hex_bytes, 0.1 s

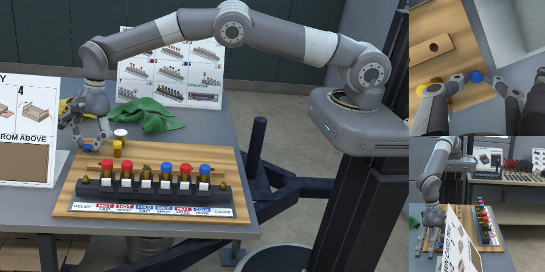R -292 670 1067, -9 98 -18, -93 -2 37, 27, tips 0 -27 176, 30 125 157, 0 23 178, -30 125 157. Camera 707, 5 49 87, 99 -10 0

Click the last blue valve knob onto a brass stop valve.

800800800800800800EDD8008107F38007E38168007D37EF8007EC81B
